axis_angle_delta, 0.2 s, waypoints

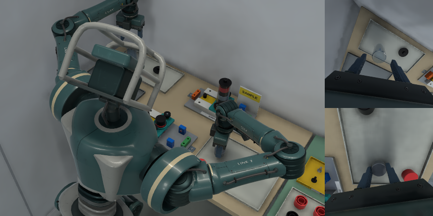R 402 -121 26, -1 -1 -100, -91 -42 2, 39. L 504 482 153, 0 2 -100, 43 -90 -2, 70. Base. Camera -390 -606 1192, 49 49 -72, 71 -70 1

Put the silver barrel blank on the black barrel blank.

right position: 0.0 0.0 -0.1; gripper: 2.9
left position: 0.0 0.0 0.0
base: 0.0 0.0 0.0
